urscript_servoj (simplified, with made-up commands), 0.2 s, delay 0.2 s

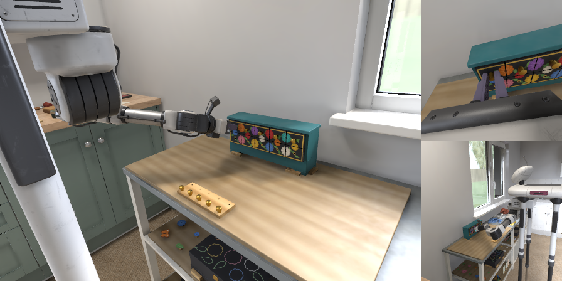R joints -87 79 114 134 7 -51 -86, 744 90 140, 94 0 -34, 0 -100 0, 13. Torso joints 649. Base. Camera 99 -490 427, 63 69 -36, 71 -70 -8
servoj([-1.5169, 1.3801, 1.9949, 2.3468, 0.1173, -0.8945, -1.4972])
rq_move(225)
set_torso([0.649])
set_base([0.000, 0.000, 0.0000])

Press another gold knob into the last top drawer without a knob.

servoj([-1.5171, 1.3756, 1.9968, 2.3471, 0.1270, -0.8984, -1.4949])
rq_move(197)
set_base([0.000, 0.000, -0.0001])
